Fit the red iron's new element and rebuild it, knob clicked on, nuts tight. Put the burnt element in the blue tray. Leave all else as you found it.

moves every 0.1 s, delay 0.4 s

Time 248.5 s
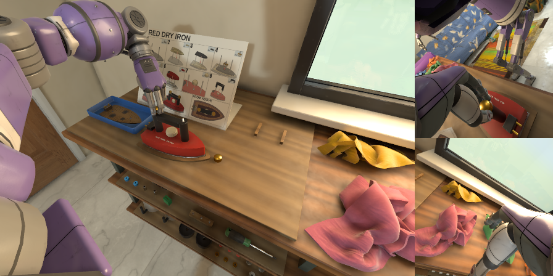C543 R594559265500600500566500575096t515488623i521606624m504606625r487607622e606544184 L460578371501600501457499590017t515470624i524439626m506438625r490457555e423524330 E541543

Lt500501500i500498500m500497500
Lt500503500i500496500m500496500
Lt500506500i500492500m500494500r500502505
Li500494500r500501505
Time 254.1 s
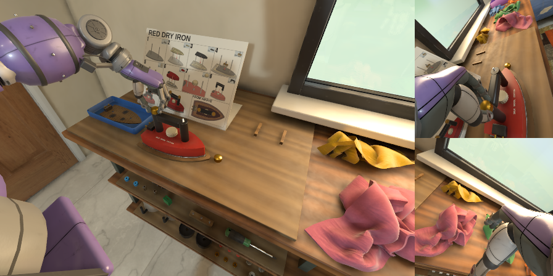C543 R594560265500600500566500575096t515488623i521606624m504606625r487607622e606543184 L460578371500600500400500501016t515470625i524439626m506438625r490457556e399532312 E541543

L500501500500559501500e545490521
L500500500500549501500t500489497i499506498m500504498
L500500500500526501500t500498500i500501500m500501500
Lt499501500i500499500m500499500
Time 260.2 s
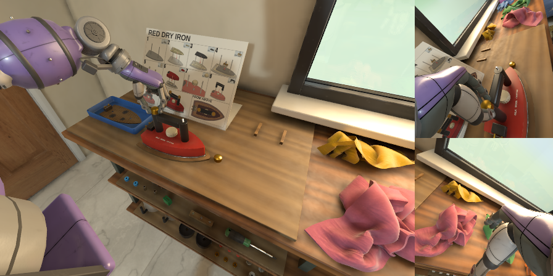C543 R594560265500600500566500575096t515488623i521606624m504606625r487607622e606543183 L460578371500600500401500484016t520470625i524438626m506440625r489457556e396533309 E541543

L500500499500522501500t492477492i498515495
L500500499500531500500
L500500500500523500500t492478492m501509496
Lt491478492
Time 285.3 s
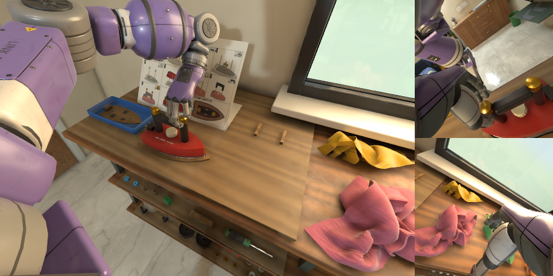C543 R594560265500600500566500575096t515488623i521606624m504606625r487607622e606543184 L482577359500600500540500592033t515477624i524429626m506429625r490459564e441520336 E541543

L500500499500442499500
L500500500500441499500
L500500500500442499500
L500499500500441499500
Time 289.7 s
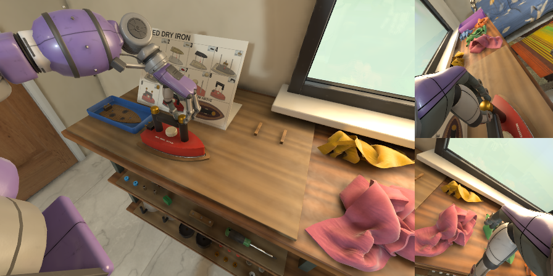C543 R594559265500600500566500575096t515488623i521606624m504606625r487607622e606543184 L482577359500600500408500540016t514470624i525440626m506438625r490458556e407528320 E541543

L500500500500558501500
L500500500500559501500
L500500500500552501500t501488497i498507498m500505498e527493506
L500500500501528501500t500497500i499502500m500501500
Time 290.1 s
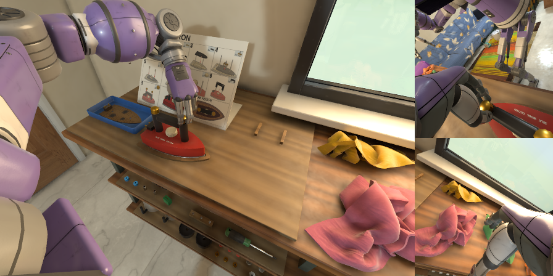C543 R594559265500600500566500575096t515488623i521606624m504606625r487607622e606543184 L482577359501600500467500594016t515470624i525440626m506438625r490457556e426523331 E541543

Lt499501500i500499500m500499500
Lt499501500i500499500m500498500
L500500500500499500500t500501499i500498499m500498499
Lt500502500i500498500m500497500
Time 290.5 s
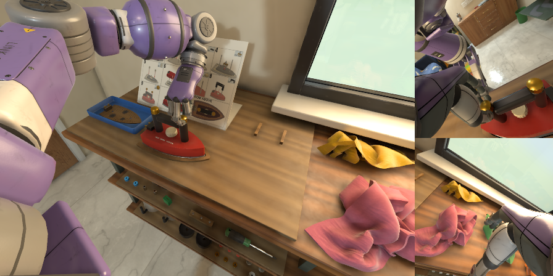C543 R594560265500600500566500575096t515488623i521606624m504606625r487607622e605543184 L482577359500600499541500591017t516471625i525439626m506439625r490457556e440520335 E541543

Lt500506500i500491500m500493500r500501502
Lt500506500r500502506
Lt500503500i499494500r500503507
Lr500502506
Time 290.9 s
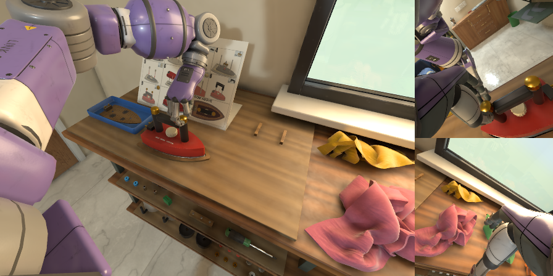C543 R594560265500600500566500575096t515488623i521606624m504606625r487607622e606543184 L482577359500600500542500591021t515473624i525437626m506436625r490457556e441519336 E541543

L500501500500488500500t500499500r500501505
L500501500500466500500t500499500
L499500500500448500500
L499499500500442499500e463505488
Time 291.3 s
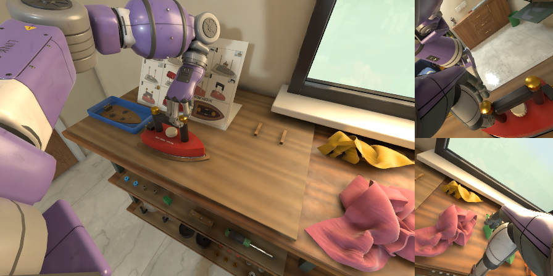C543 R594560265500600500566500575096t515488623i521606624m504606625r487607622e606543184 L482577359500600500542500591034t515478625i524429626m506430625r490460562e441519336 E541543

L500499500500442499500
L500500500500442499500
L500500500500442499500
L500499500500441499500
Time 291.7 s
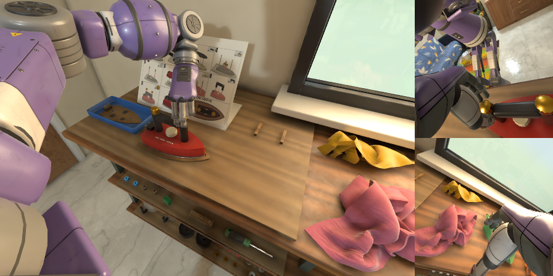C543 R594560265500600500566500575096t515488623i521606624m504606625r487607622e606543184 L482577359499600500492500600033t515477625i524429626m506430625r490460566e435522334 E541543

L500499500500442499500
L500500500500442499500
L500500500501443499500
L500499500501446499500e476514474
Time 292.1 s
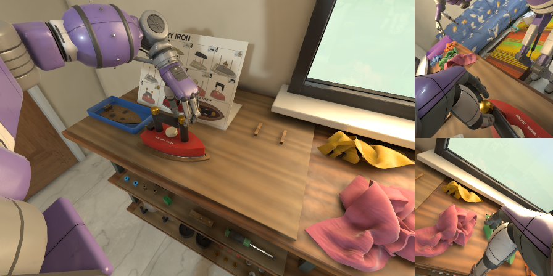C543 R594559265500600500566500575096t515488623i521606624m504606625r487607622e606543184 L482577359499600500421499561033t515477625i524429626m506430625r490460566e417525327 E541543

Re500498499 L500499500501449499500
L501499500501449499500e491507488
L501499499501449499500
L501500499500449500500
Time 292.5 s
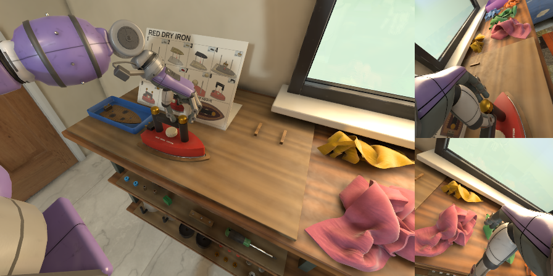C543 R594559265500600500566500575096t515488623i521606624m504606625r487607622e606543184 L482577359499600500401499485033t515477625i524429626m506430625r490460566e401531315 E541543

L501499500500447500500
L501500501500445500500
L500500501501443500500e536482534
Re500497498 L500500500501442500500e544477536
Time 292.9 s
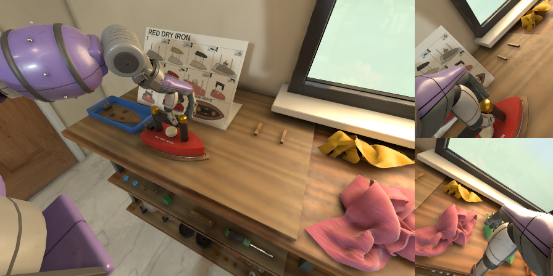C543 R594559265500600500566500575096t515488623i521606624m504606625r487607622e606543184 L482577359499600500436499423033t515477625i524429626m506430625r490460566e397533310 E541543

L500500500500442501500t500498500i500503500m500501500
L499500500499441502500t500494500i500507500m500505500
L500500499499442502500
L501500499500459501500t500495500i500507499m500505500
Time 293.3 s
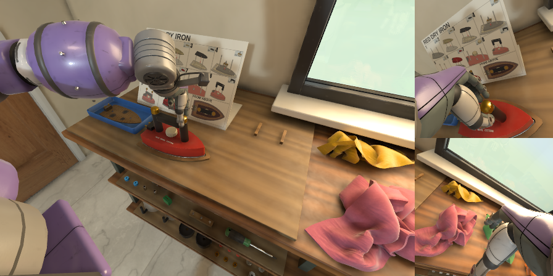C543 R594560265500600500566500575096t515488623i521606624m504606625r487607622e606543184 L482578359501600500509500400033t515477625i524429626m506430625r490460566e407529319 E541543

L501500499500482501500t500499500i500507499m500505500
L499500499499496501500i500506500m500505500
Lt500501500i500501500m500505500
L500500500499502500500t500496499i499502499m500501499
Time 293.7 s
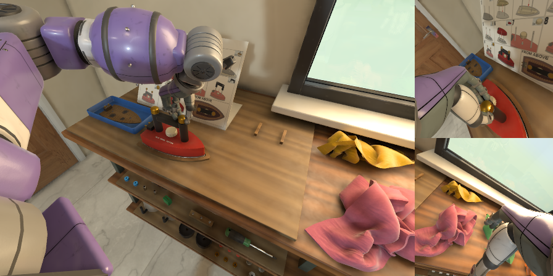C543 R594559265500600500566500575096t515488623i521606624m504606625r487607622e606542183 L482577359501600501578500438023t515473625i524435626m506434625r490460566e426522331 E541543

Lt501489497i499505498m500503498r500500499
L500500500500517500500t501483495i498508497m500505497r500500497e489499495
L500500500500539500500t501486497i499507498
L500500500500554500500t501487497r500500497
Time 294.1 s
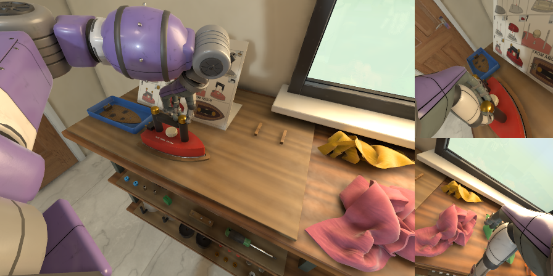C543 R594559265500600500566500575096t515488623i521606624m504606625r487607622e606542183 L482577359500600500583500444020t515474625i524438626m506438626r490460566e430521332 E541543

L500500500500558500500t501486496i499508498m500506498r500500497
L500500500500559500500t500484495i498509497
L500500499500559499500t500483495i498510497m499507497r500500497
L500500499500557499500r500499497
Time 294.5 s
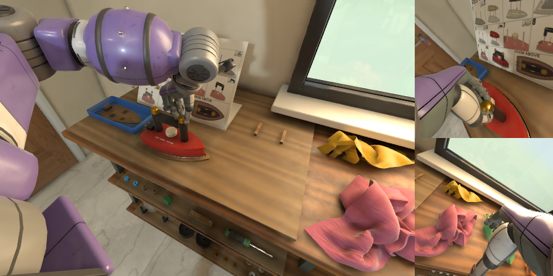C543 R594559265500600500566500575096t515488623i521606624m504606625r487607622e606542183 L482577359500600500557500418017t516471624i524439625m506438625r490460563e424522330 E541543

L500500500500555499500
Re500500500 L499500500500552499500r500499498e483512480
L499500500500551499500
L500500500500552499500r500499498
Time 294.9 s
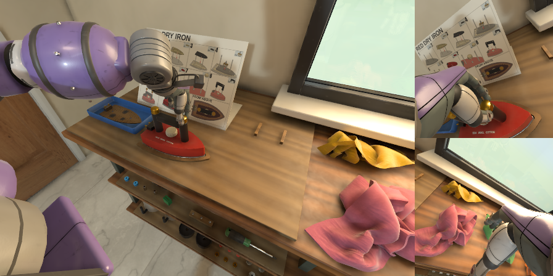C543 R594559265500600500566500575096t515488623i521606624m504606625r487607622e606542183 L482577359499600499478499403017t515470624i524439626m506438625r490460560e405529318 E541543

L500500500499550499500
L500500500499551499500
L500500500499553500500
L500500500500557500500
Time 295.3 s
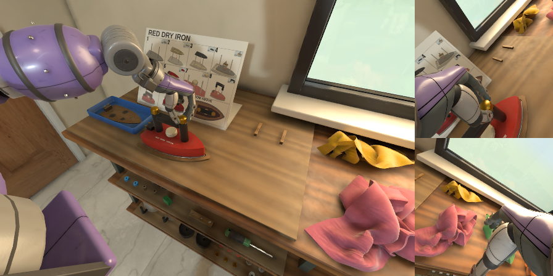C543 R594559265500600500566500575096t515488623i521606624m504606625r487607622e606542183 L482577359499600500418499443016t515470624i524439626m505438625r490459557e397533310 E541543

L500500500500559500500e538483532
L500500500500558500500
Re500499500 L500500500500558500500e547484529
L500500499500558500500
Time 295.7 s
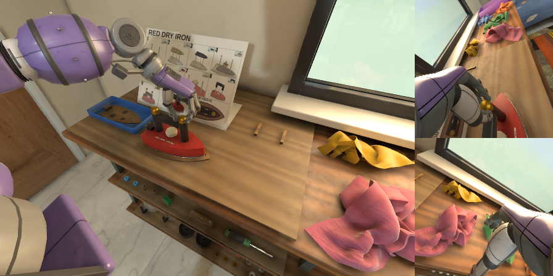C543 R594559265500600500566500575096t515488623i521606624m504606625r487607622e606542183 L482577359499600500401499514016t515470624i524439626m505438625r490458556e403530316 E541543

L500499500501558500500
L500500499500559501500e543492515
L500500499501558501500
L500500500501555501500t500487496i498507497m501505498r500499500
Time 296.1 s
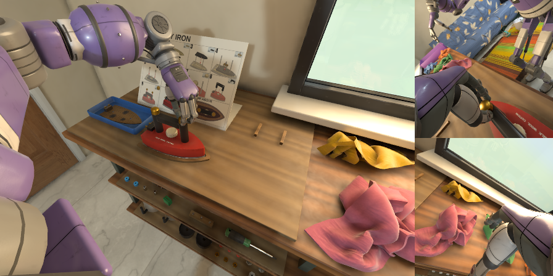C543 R594560265500600500566500575096t515488623i521606624m504606625r487607622e606542183 L482578359500600500444500583016t515470624i524439626m505438625r490458556e420524328 E541543

L500500500500537501500t500495498i499503499m500502499e517495503
L500500500500513501500t499500500i500499500m500499500r500501500
Lt500501500i500499500m499498500r500501500
Lt500501500i500498500m500498500
